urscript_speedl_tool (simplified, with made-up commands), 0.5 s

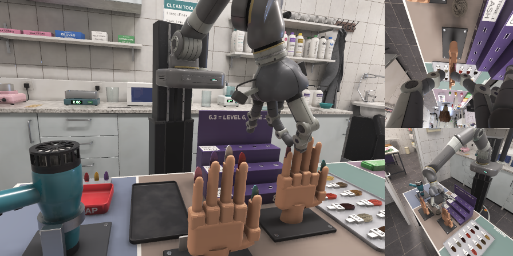R 225 120 452, 40 91 7, -25 3 97, 11, tips 0 -20 176, 30 125 157, 0 14 175, -30 117 164. Camera 342, 1 22 97, 100 -5 0

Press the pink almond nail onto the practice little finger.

speedl(in_tool([0.001, 0.002, 0.001, 0.00, 0.00, 0.00]), a=5)
rq_move(221)
set_thumb([0.000, 0.000, 0.000])
set_index([0.000, 0.000, 0.000])
set_middle([0.000, 0.009, 0.005])
set_ring([0.000, 0.007, -0.005])
